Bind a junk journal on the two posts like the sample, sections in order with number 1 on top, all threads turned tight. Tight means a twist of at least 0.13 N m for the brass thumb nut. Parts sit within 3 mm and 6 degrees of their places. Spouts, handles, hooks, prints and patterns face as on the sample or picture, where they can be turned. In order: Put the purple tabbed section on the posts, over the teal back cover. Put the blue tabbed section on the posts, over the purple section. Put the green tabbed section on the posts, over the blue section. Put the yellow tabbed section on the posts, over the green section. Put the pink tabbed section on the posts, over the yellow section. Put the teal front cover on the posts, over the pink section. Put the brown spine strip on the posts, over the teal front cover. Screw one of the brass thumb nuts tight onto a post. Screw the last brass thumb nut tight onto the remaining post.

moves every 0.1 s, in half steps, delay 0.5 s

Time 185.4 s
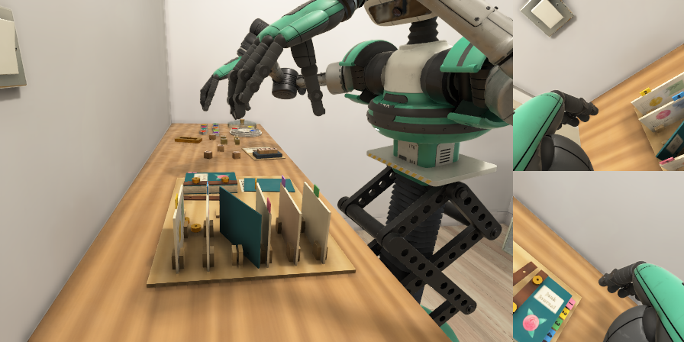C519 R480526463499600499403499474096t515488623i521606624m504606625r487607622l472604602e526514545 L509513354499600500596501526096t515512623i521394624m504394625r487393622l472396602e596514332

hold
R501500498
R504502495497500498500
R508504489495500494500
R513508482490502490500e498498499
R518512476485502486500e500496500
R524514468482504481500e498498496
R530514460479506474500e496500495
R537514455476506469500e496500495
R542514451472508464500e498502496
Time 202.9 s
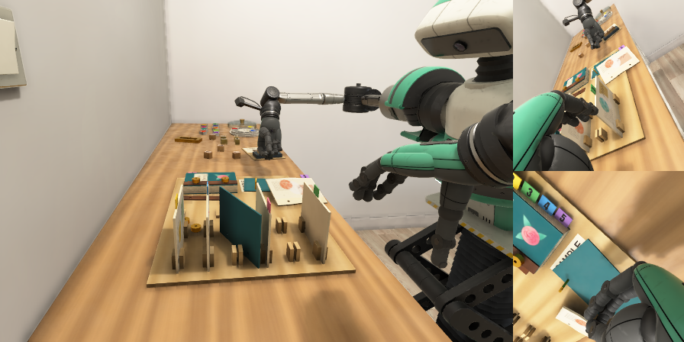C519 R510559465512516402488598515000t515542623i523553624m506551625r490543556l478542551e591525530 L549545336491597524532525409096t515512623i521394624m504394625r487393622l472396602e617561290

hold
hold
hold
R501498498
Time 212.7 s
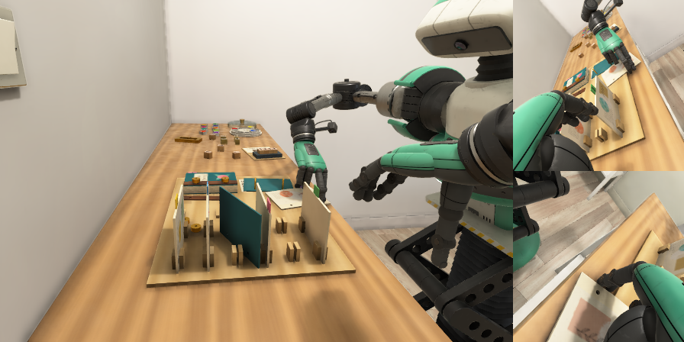C519 R537579436486599500536505407096t515487623i523604625m507606626r490540566l479539560e579521526 L549545336491597524532525409096t515512623i521394624m504394625r487393622l472396602e618561290

Rt500505502i500496501m500496500
Rt500510503i500495501m500494500r500500498l500501498
Rt500514503i500494501m500494500r500500497l500500497
Rt500515503i500498500m500495500r500500497l501500497
R501496498i500500499m500496500r500500497l501500497
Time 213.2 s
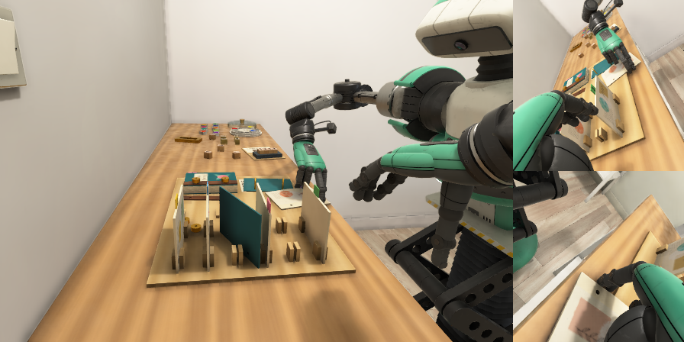C519 R537579436486599498536503407096t515488623i523604625m507606626r490540566l479539560e580521526 L549545336491597524532525409096t515512623i521394624m504394625r487393622l472396602e618561290

R501492498t501507502i501502499m500499500r500500497
R501488498t501502500i501503498r500500497l500500498
R500484500t500498500i501504498m500502500l500501498
R500480500t500497499i500504498r500501499l500501499
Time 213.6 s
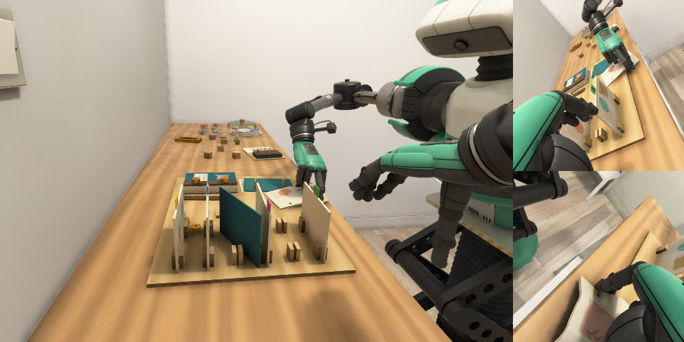C519 R537579436486599498536504407088t515493625i523595627m507599626r490540564l479539557e580521526 L549545336491597524532525409096t515512623i521394624m504394625r487393622l472396602e618561290

R500480500t500497499i500505498m500502500r500502500l500501500
R500486500i500505498r500501501l500500502
Rt500499500i500505498m500501500r500500502
Rt500498500i500507498m500502500r500500502l500499502
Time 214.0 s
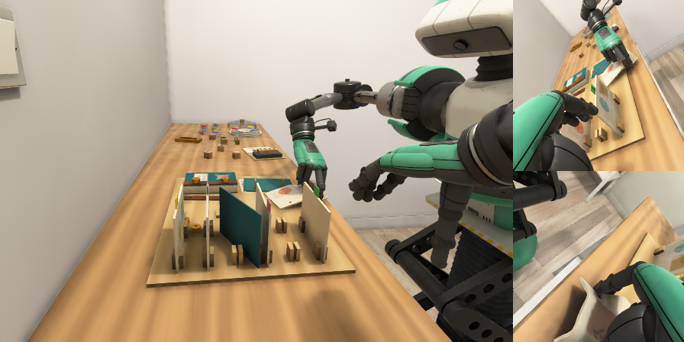C519 R537577436486599498536503407081t515499626i523593628m507597626r490540560l479539554e580521526 L549545336491597524532525409096t515512623i521394624m504394625r487393622l472396602e618561290

Rt500497499i501508498r500499505l500499504
Rm500502500
R502500501500498500500i501506498r500500502 Li499500500m500507500r500502500
Rt500499500i500503499r500500501 Li497500500m500533494r500520501l501508504
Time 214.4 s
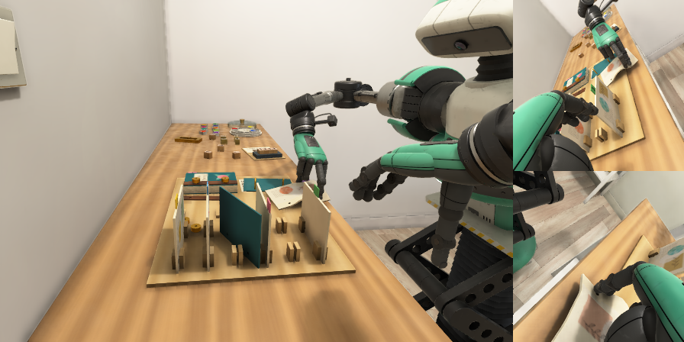C519 R537574436486599498536503407086t515495625i523594628m507599626r490541561l478540555e580520526 L549545336491597524532525409096t515512623i521394624m504394625r487393622l472396602e618561290

Ri500503499 Li495500500m501555473r501551487l503537506
Ri500502499 Lm502549457r502561457l507561486
Ri500502499 Li497500500m502525462r502539448l506551460
Lm501507480r502513465l504524457
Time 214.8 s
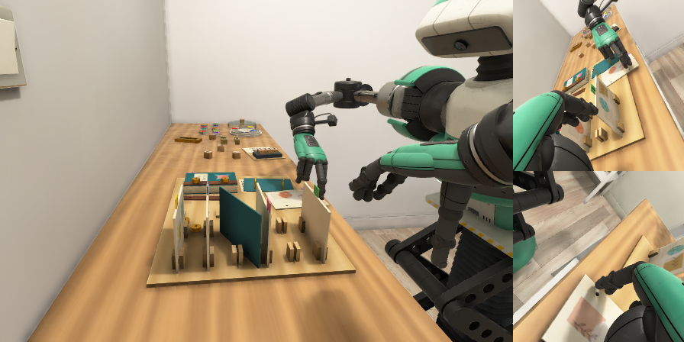C519 R537574436486599498536503407092t515493624i524599626m507601626r490540565l478539559e580520526 L549545336491597524532525409096t515512623i521394624m504394625r487393622l472396602e618561290

Lm500502493r501501488l500503476
Lm500501495l500500492
R498496499500502500500t500503500m500498499 Lt500498501i500507502m500500496r500500496l500499495
R492480501498506499500t500508500i500499498m500493499 Lt500492501i500512501
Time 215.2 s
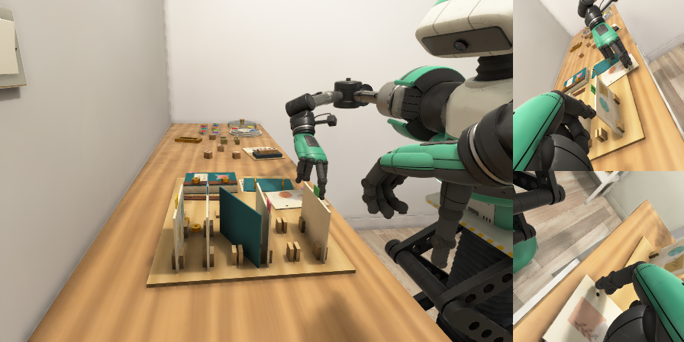C519 R537574436486599498537503407093t515492624i524599627m507602626r490540566l478539559e580521526 L549545336491597524532525409072t515512623i516396624m505453590r489456592l477450598e618561290

R484462505500512497500t500512500i500495499m500488500 Lt500488501i500515498l500500497
R471462508499522494500t500511500i500494499m500487501 Lt500487501i500511494
R460474513499530492500t500511500i500491499m500488500 Li500511487
R453482515500534490500t500511500i500490500m500488500 Li501511485
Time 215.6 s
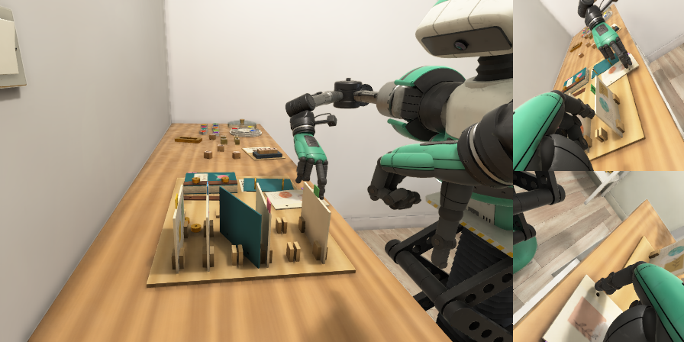C519 R537574436486599498536503407092t515492624i523597627m507602626r490540566l478539559e580521526 L549545336491597524532525409071t515512623i515395624m506457576r490460570l479461563e618561290

R449484514500536490500t500511500i500489500m500488500 Lt500499497i501510489
R449484514498536489500t500510500i500488500m500488500 Lt500495493i501503496
R453484515499540492500t500509500i500489500m500488500 Lt500489485i500503499
R470490510499562494500t500509500i500488500m500495500 Lt500489484i500503500
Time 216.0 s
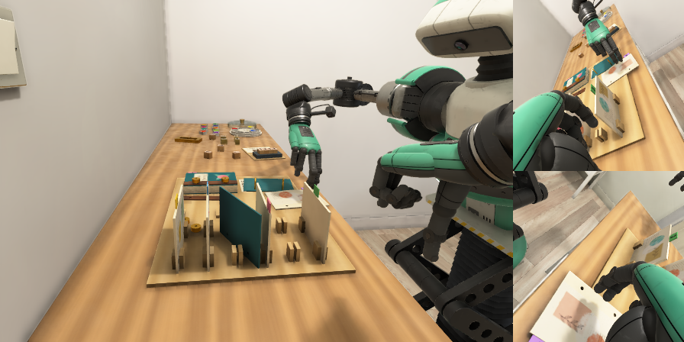C519 R532567437489599499524501403069t515505625i523592626m507588626r490540566l478539559e580519526 L549545336491597524532525409048t515498627i515414621m506456574r490460566l478461560e618561290

R490498503501586498500t500509500m500495500 Lt500491489
R503500500500596500500t500504500i500494500m500496500 Lt499501501i500502499
R503498500499596502500i500498500m500499500 Lt500494499i501508497m500500498r500499498l501499499
R503500500499596502500t500505499i500496499m500497499r500500499e503494500 L491496518498492499500t501498498i500499500m501500500r500499500l501500500
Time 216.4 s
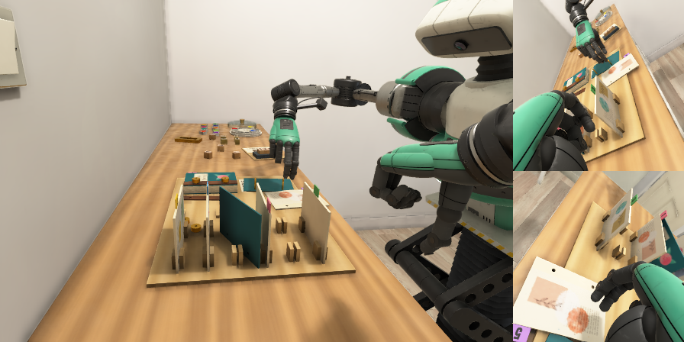C519 R521564441498600500497500400041t515518625i523577626m507572625r490540566l478539559e579519525 L549545336491597524532525409036t516492621i516425608m506456574r490460566l478461559e618561290

R501500498502596501500t500502500i500498500m500499500r499500500 L470492553497480498500t501499497i500498501m500500501
R500500500502600501500t500503499i500498499m500498499 L456488577495470496500t501499499m500500501l500500501
R500500500500604500500t500499500i501500500m499500500r500500501e431478462 L452484589495464496500
R500500500500608500500 L451482594495462496500
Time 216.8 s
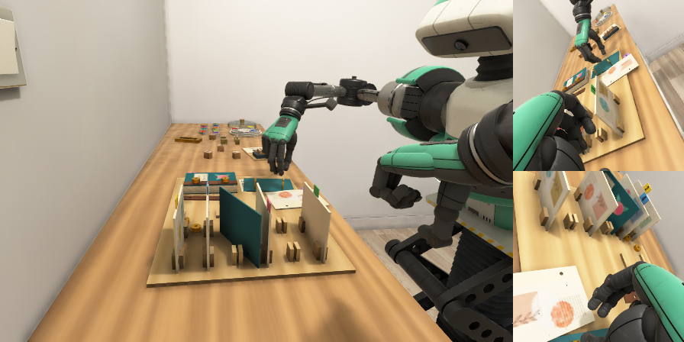C519 R519563442500600500439500421024t515527625i523566626m507565626r490540566l478539559e584519528 L549545336491597524532525409026t515484610i517428607m506456574r490460566l478461559e618561290

R500498500503610500500t500499500 L453484595495460496500e415476516
R501500498501610498500 L457488596495460496500
R501500498501608498500m501500500e418472413 L466496597497462498500
R501500506498594496500e449466438 L481502598497462498500
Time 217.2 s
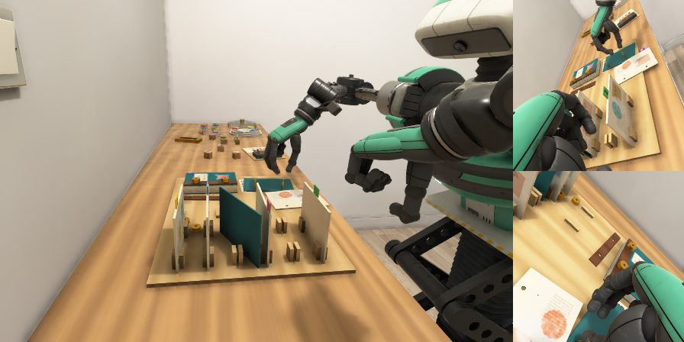C519 R519563442499600500402499482018t515530624i523563625m507564625r490540566l478539559e581518526 L542543347490598519547522414022t517480607i517428607m506456574r490459566l479461560e613557289

R497498523486560492500 L495510599495462496500
R493500540476528489500 L502514602495462496500
R492504547470516487500 L507518603494462498500
R490502546468514489500 L508520602494462498500e424478590
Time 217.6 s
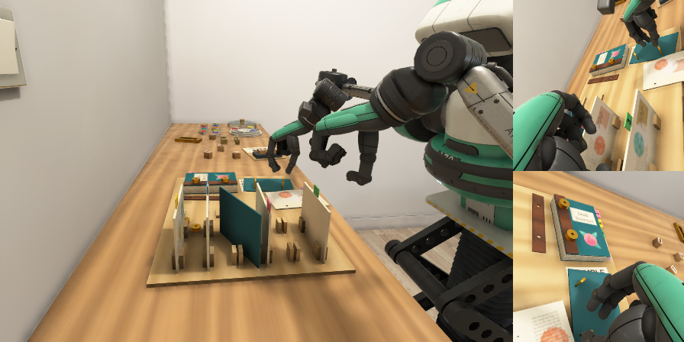C519 R519563442499600499414499551020t515529624i524564625m506564625r490540566l478539559e562513513 L534541365490599513568516428021t517479607i517428607m506456574r490459566l479461560e595551292

R490502543468514489500 L508524599495462496500e429452587
R490502543470514490500 L509528597496462495500e436430584
R492502544470514490500 L512532597496464495500e445424589
R492502544468516489500 L513538598494464495500e455428599
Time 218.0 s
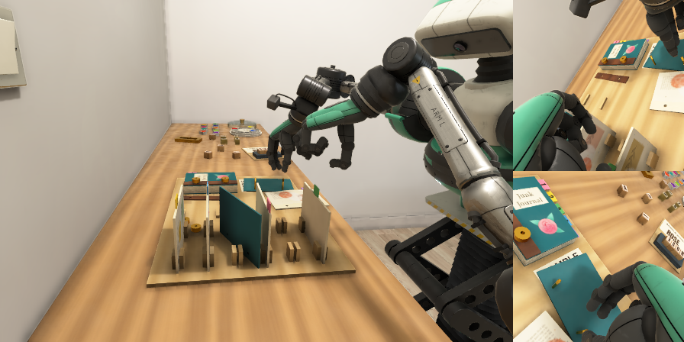C519 R518563445502599489447511584020t515529624i524564625m507564625r490540566l478539559e559511510 L531543385491599507586511450021t517479607i517428607m506456574r490459566l479461560e576549305

R490504543468516489500 L513544598494464495500e468432609
R490504543469514491500 L513546598495466496500e481436614
R490504543469514491500 L514546594497468498500e494442614
R491504541470516490500 L513548585498470496500e505450609
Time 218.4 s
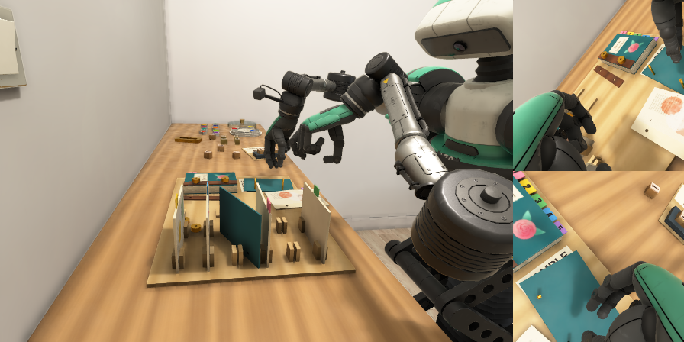C519 R515564455508592462460537584020t515529624i524564625m507564625r490540566l478539559e571514521 L533550410494600500598506479021t517479607i517428607m506456574r490459566l479461560e560540324

R491504541470516490500 L509550574498474496500e513466595
R491504541470514490500 L505554559500480497500e515494579
R493504542470514490500 L503558542500488497500e513520555
R491504541468516489500 L499550527500494500500e510536533
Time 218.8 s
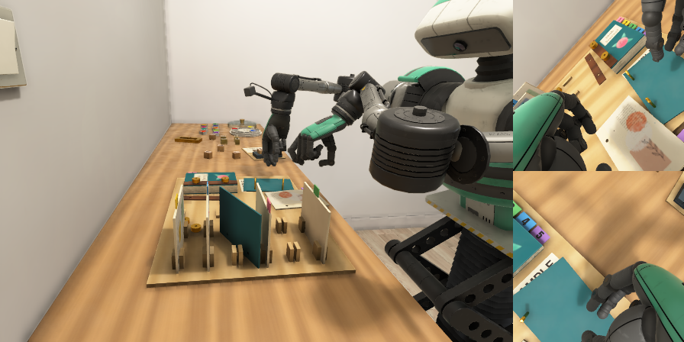C519 R513564464509580441473559576020t515529624i524564625m507564625r490540566l478539559e581517527 L536559431498600493600503505021t517479607i517428607m506456574r490459566l479461560e553525348

R490504540468516489500 L499526512e505526514
R495504534473512492500
R498502519
R499498504497502500500
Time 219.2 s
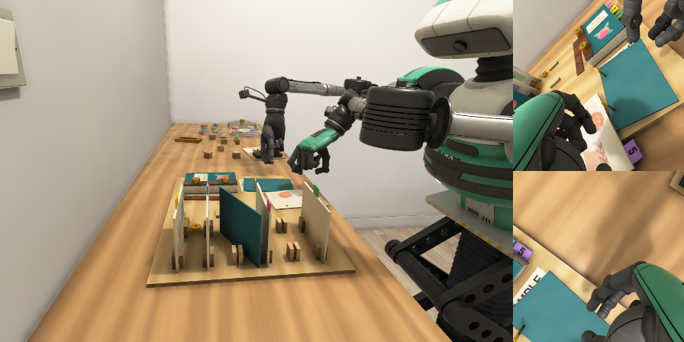C519 R511565472508563423486577562020t515529624i524564625m507564625r490540566l478539559e589519530 L537571446502600491597500523021t517479607i517428607m506456574r490459566l479461560e555518369

hold
hold
L500512500500494500500
L499522502501490498500
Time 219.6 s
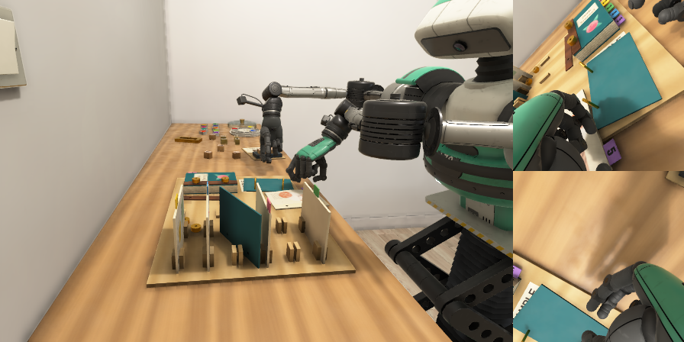C519 R509565480503545411497589545020t515529624i524564625m507564625r490540566l478539559e593520531 L537576448502600491597500525021t517479607i517428607m506456574r490459566l479461560e557523374

R500500500 L499524502501492498500
L497520500500496500500
L498516499500498500500
L500512500
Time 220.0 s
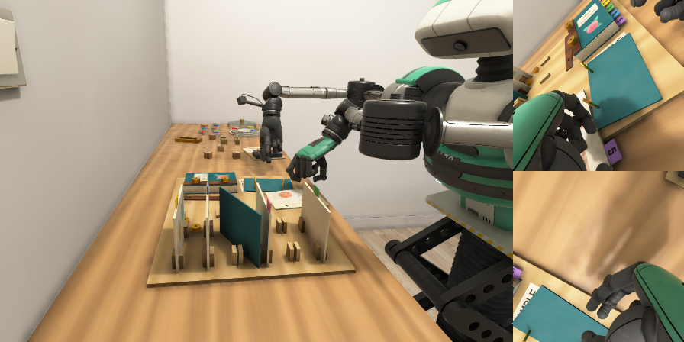C519 R509565480503545411497589545020t515529624i524564625m507564625r490540566l478539559e593520531 L537576448502600492597500525021t517479607i517428607m506456574r490459566l479461560e557523374

L500506500
hold
hold
Lt500495500i500504501
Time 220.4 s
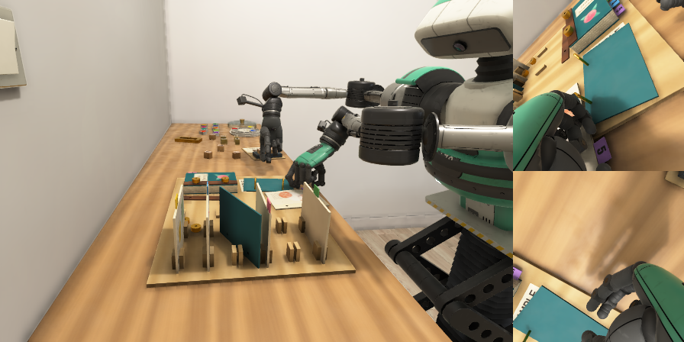C519 R509565480503545411497589545020t515529624i524564625m507564625r490540566l478539559e593520531 L537582448503600492595500530021t517479607i517428607m506456574r490459566l479461560e557526375

hold
Li500504501
Lt501498499i501505500
hold
Lt500498500i500505500
Lt500498500i500505500
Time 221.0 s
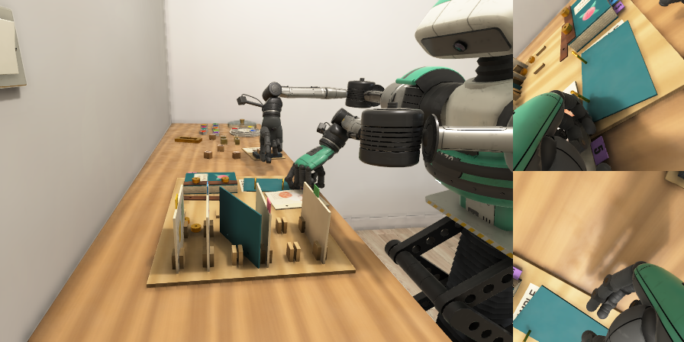C519 R509565480503545411497589545020t515529624i524564625m507564625r490540566l478539559e593520531 L537583448503600492595500530020t517478607i517429607m506456574r490459566l479461560e557526375

Lt500497500
Lt500497500i500505500
Lt500500499i500501500
Lt500498498i501504498m500500498r500500498l500500498
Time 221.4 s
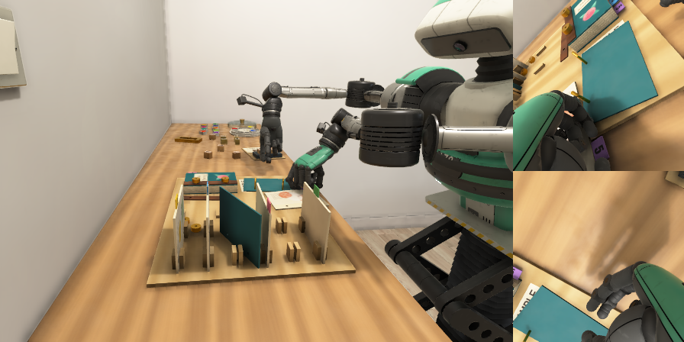C519 R509565480503545411497589545020t515529624i524564625m507564625r490540566l478539559e593520531 L536583448503600492595500530014t517473606i517433607m506456574r490459566l479461560e557526375

Lm500500497r500500497
Lt501497499m500500497l501500497
Lt500497499m500500497r500500497
Lm500500497r500500497l500500498
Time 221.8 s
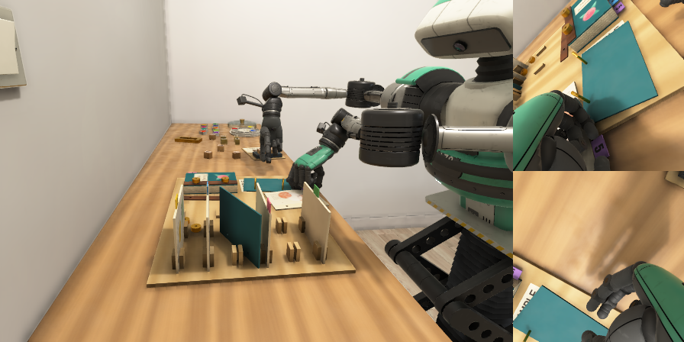C519 R509565480503545411497589545020t515529624i524564625m507564625r490540566l478539559e593520531 L536582448503600492595500530010t517471607i517435608m506457574r490459566l479461560e557526375

Lm500500497l500500498
Lm500500497r500500497l500500498
hold
Lm500500497r499499498l500499498
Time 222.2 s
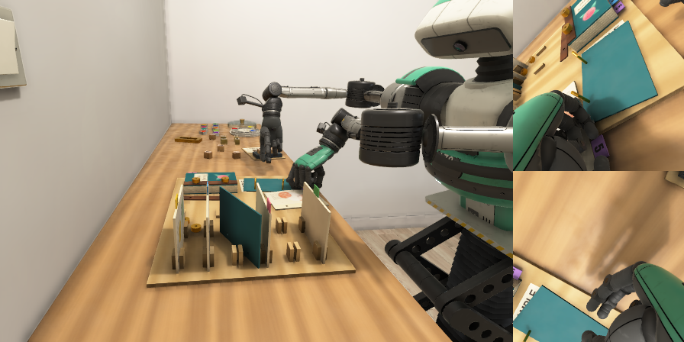C519 R509565480503545411497589545020t515529624i524564625m507564625r490540566l478539559e593520531 L537583448503600492595500530010t518471606i518435607m506456571r490459564l479461558e557526375

L502498501504500501500
L501490498510500503500
L501484496516500505500m500499499r500499499l500499499
L502480494520500507500
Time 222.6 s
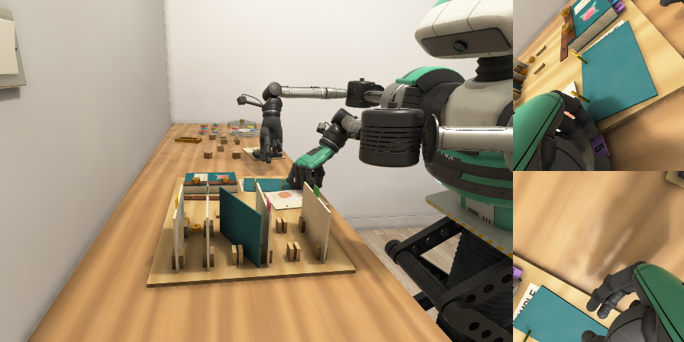C519 R509565480503545411497589545020t515529624i524564625m507564625r490540566l478539559e593520531 L537583448503600492595500530010t518471606i518435607m506456567r491460560l479461555e557526375

L502478494521498506500
L502476494522498507500
L502476491524500508500e491494458
L503476490527500508500
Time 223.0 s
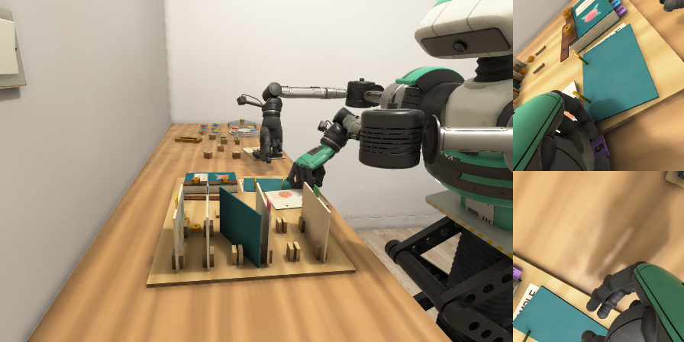C519 R509565480503545411497589545020t515529624i524564625m507564625r490540566l478539559e593520531 L537581448501600497595500530010t518471606i518435607m506456565r490459558l478459553e557527373

L504476488527500508500
L505476486527500508500
L504476485527500508500
L504478485528500509500
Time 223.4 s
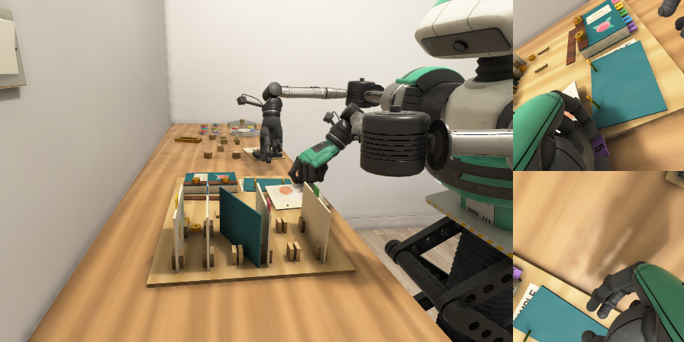C519 R509565480503545411497589545020t515529624i524564625m507564625r490540566l478539559e593520531 L537577448496599514595500531011t518471606i518435607m506455564r490458558l478459552e555527366

L504482488522498507500
hold
hold
hold
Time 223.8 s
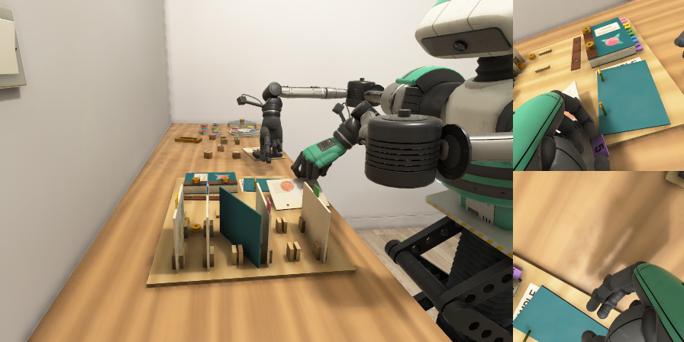C519 R509565480503545411497589545020t515529624i524564625m507564625r490540566l478539559e593520531 L537571446490594533595500531011t518471606i518435607m506455564r490458558l478459552e553527355

L489500504500506500500
L478498509500512500500e499492492
L472498511500514500500e500490490
L472498511500514500500e500494490
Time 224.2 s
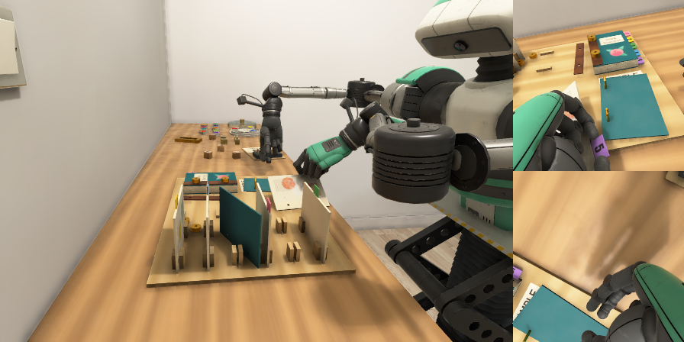C519 R509565480503545411497589545020t515529624i524564625m507564625r490540566l478539559e593520531 L538568444486588545595499532011t518471606i518435607m506455564r490458558l478459552e553529348

L474498511500512500500
L474500511500512500500
L473498512500514500500
L474498511501514498500
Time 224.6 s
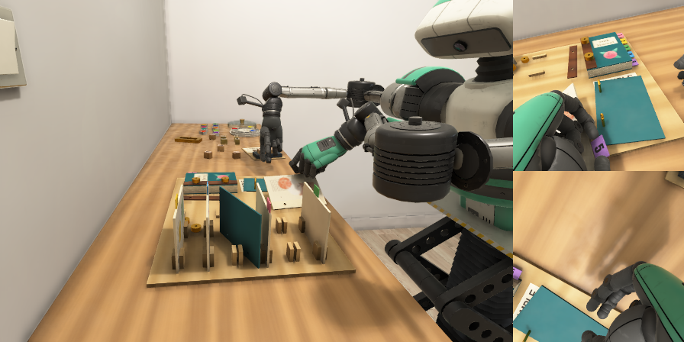C519 R509565480503545411497589545020t515529624i524564625m507564625r490540566l478539559e593520531 L535568446488588545596499526011t518471607i518435607m506455564r490458558l478459552e553528347

L474498511501512498500
L477500510500510500500
L486504509494506501500
L494506508492504501500
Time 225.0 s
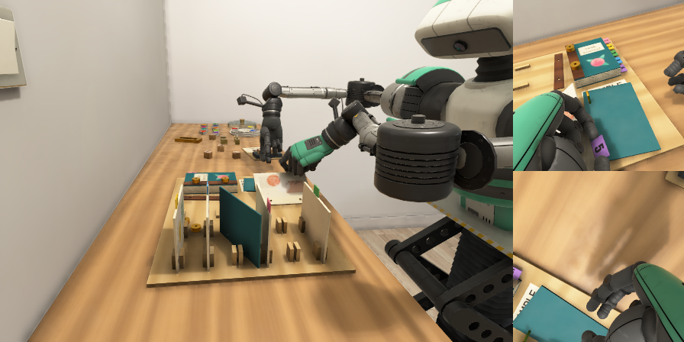C519 R509565480503545411497589545020t515529624i524564625m507564625r490540566l478539559e593520531 L530568448492589546598499518011t518471607i518435607m506455564r490458558l478459552e553527346

L498508506490502500500
L501508506490500500500
L500506503
L502502501497500500500
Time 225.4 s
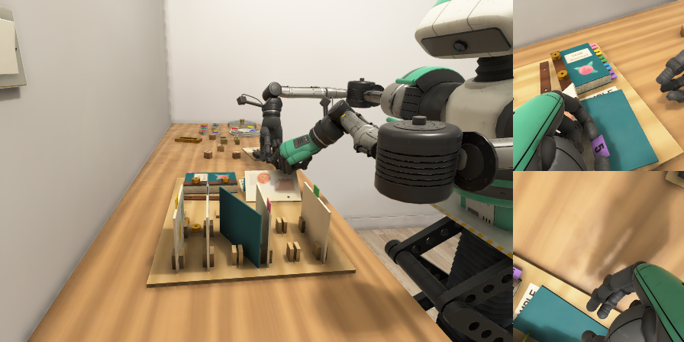C519 R509565480503545411497589545020t515529624i524564625m507564625r490540566l478539559e593520531 L524568450497589546600498509011t518471607i518435607m506455564r490458558l478459552e553528345

hold
hold
L500502500t500498499i500502499
L499504502t499500500i500501500
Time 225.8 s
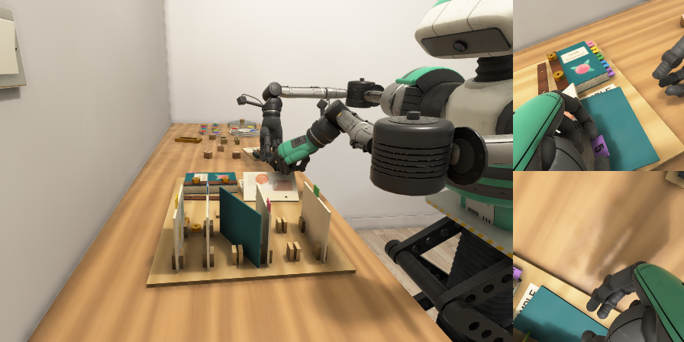C519 R509565480503545411497589545020t515529624i524564625m507564625r490540566l478539559e593520531 L523570452498592540600499507011t518471607i518435607m506455564r490458558l478459552e553527349

Lt500501500i500499500
Lt500502500i500498500
Lt500503500i500497500
L501496498t499508500i499492500m500501505r500501504l501502502e500492497
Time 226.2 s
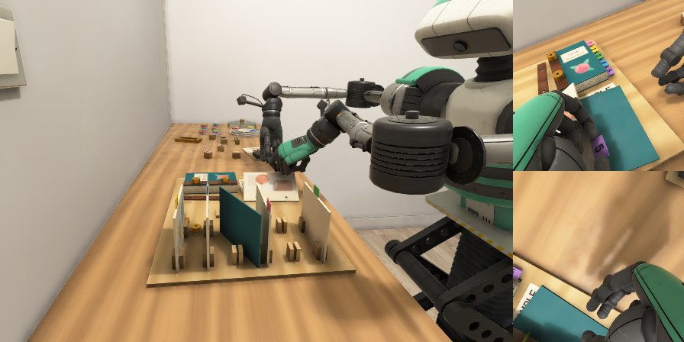C519 R509565480503545411497589545020t515529624i524564625m507564625r490540566l478539559e593520531 L523570452498592539600499507011t518471607i518435607m506455564r490458558l478459552e553527350

L501480488m500501507l500501503e500484487
L502460474499504502500t499504500m500501507e500478470
L507448455499512504500t500501500m500500505r500500502l500500502e503474447
R501500496 L510444440498518506500r500500502
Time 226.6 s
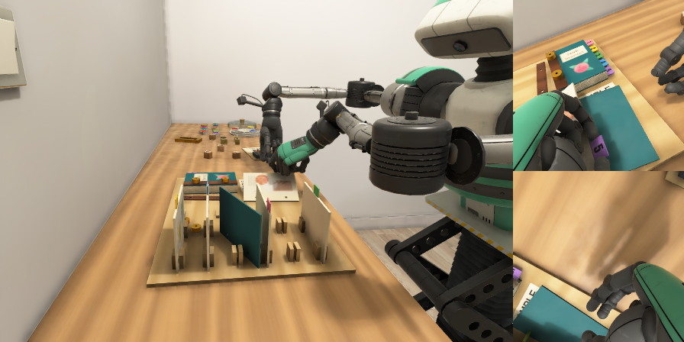C519 R509565480503545411497589545020t515529624i524564625m507564625r490540566l478539559e593520531 L523571452498592539600499507013t517473606i518434607m506455564r490458558l478459552e553527350

R501500478 L511442426496524509500r500500502l500500502
R502502461501498498500 L511448416494528511500m500500501r500500502
R502504454 L509456409496528509500r500500502l500500502e536482394
R501504453500498500500 L508464403496528509500r500500502e548486391
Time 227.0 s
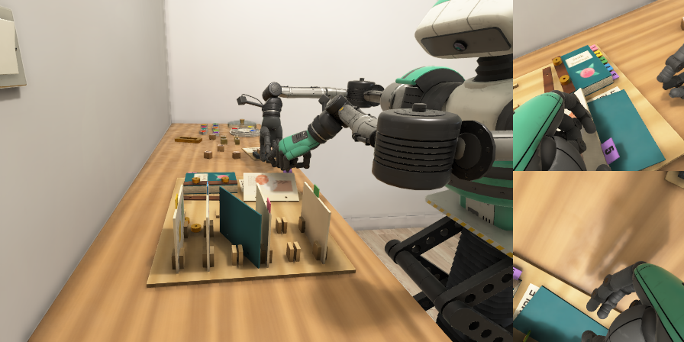C519 R509565480503545411497589545020t515529624i524564625m507564625r490540566l478539559e593520531 L524565448498592539600500505023t516480607i517427607m506457572r490459562l478460555e553524347

R501504453 L508470400494528511500l501500501e560492392
R501502456500498500500 L508472398494528511500r500501501e572496396
R502504454 L508474398496530509500l501501501e580500405
R502504454 L508474398496530509500e587502413
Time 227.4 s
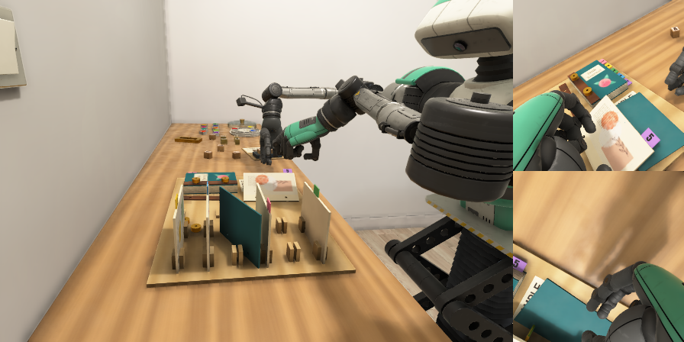C519 R510565475504546411497589546020t515529624i524564625m507564625r490540566l478539559e592520531 L526553432498593536599508487023t517480606i517427607m506457574r490459564l478460557e556519328

R501504453498498499500 L506476396496528509500e591504423
R500502457 L505474398496528509500e592504435
R502500474 L506476399494528511500
L509480399494530511500
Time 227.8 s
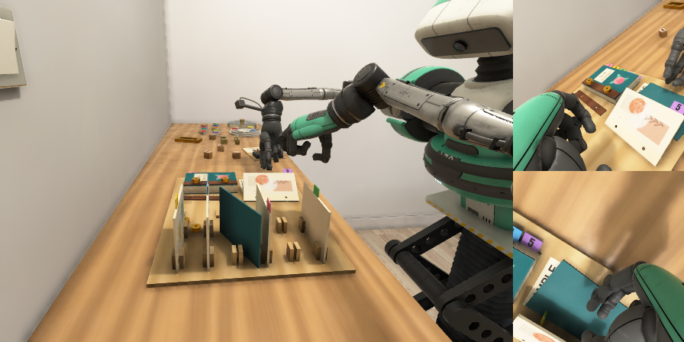C519 R510566466505546411497589545020t515529624i524564625m507564625r490540566l478539559e588520530 L528548412497594534594514469023t517480606i517427607m506457574r490459566l479460559e569517305

L518484401494530511500
L525490401494530511500
L535500404494532511500
L543510407494534511500
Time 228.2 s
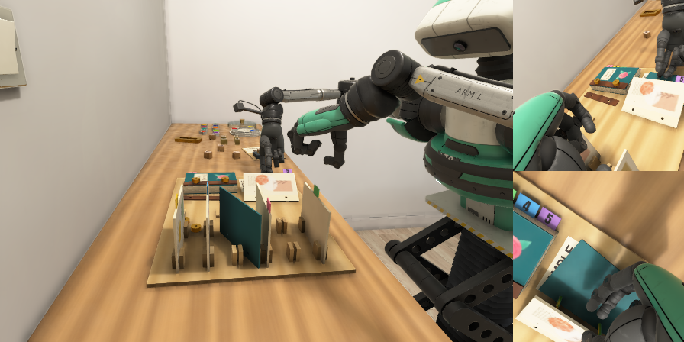C519 R510567456506545411497589545020t515529624i524564625m507564625r490540566l478539559e584520528 L529542390497595531584520449023t517480606i517427607m506457574r490460566l479461559e589518288

L549514409494536511500
R500500500 L552516409493536512500
L555518408493534512500
L551518416493532510500
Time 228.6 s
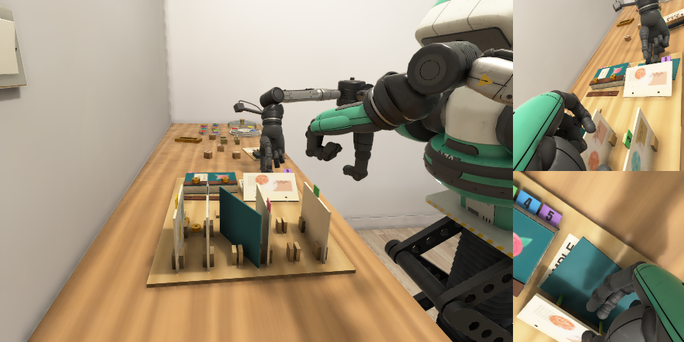C519 R510567455506545411497589545020t515529624i524564625m507564625r490540566l478539559e584520528 L534538365494596528566525430023t517480606i517427607m506457574r490460566l479461559e609519280

L532512449496522505500
L509506482
L501502498
hold
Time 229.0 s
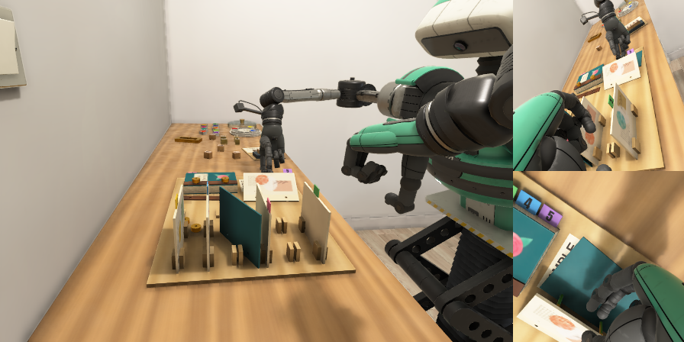C519 R510567455506545411497589545020t515529624i524564625m507564625r490540566l478539559e584520528 L544541345491596526544527414023t517480606i517427607m506457574r490460566l479461559e628519277

R500500497t500502500i499498500m500498500
R501506483t500504500i499495500m500496500
R501516468498500499500m500496500
R502520464496500499500t500503500i500495500m500495500
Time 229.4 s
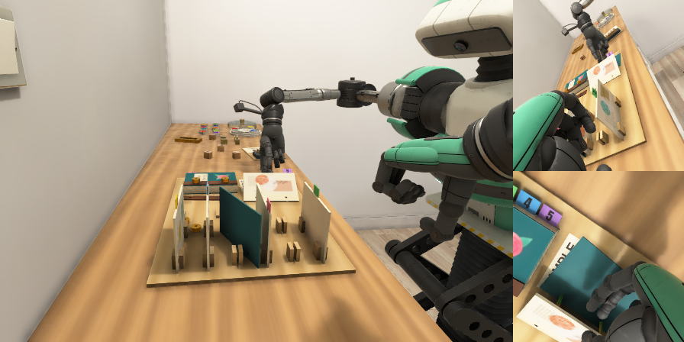C519 R510567455506545411497589545020t515529624i524564625m507564625r490540566l478539559e584520528 L550543336490596525532527409023t517480606i517427607m506457574r490460566l479461559e637517278

R503516470t500503500i500495500m500495500
R503508482t500503500i500495500m500495500
Rt500503500i500495500m500495500
R500500500t500503500i500495500m500495500
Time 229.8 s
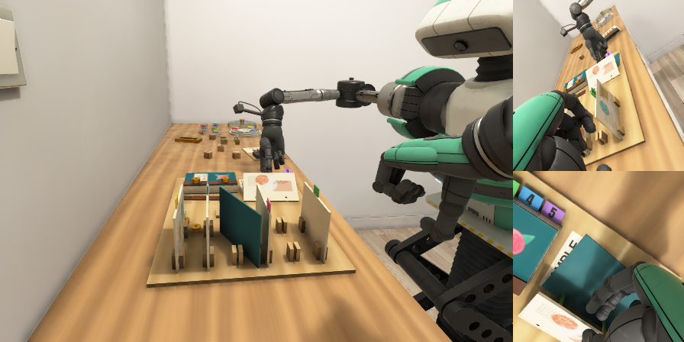C519 R510568452506545411497589545014t515532624i523561625m507561625r490540566l478539559e583520527 L550543336490596525532526409023t517480606i517427607m506457574r490460566l479461559e637517278

Rt500504500
Rt500502499i500498499m499499499
Rt501509497i499496498m499497498r500501498l501500499
R500496500498500499500t501515494i498493497m499494496r500500497l501500497
